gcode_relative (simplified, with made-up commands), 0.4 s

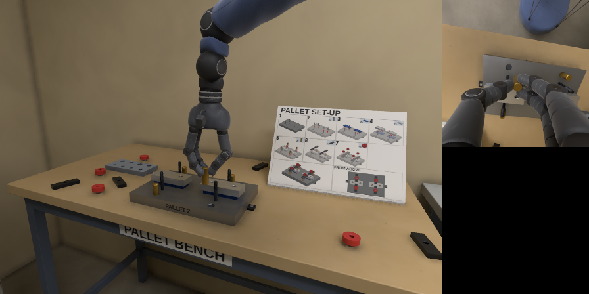R 499 -438 993, 1 4 -100, 21 98 4, 5, tips 0 -14 176, 15 13 178, -15 13 178. Base. Camera -187 -543 1239, 96 10 -26, 10 -99 1

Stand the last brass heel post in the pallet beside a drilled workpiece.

G91 G1 X-16.7 Y-14.9 Z-33.2 A0.6 B0.2 C0.0 S0.0
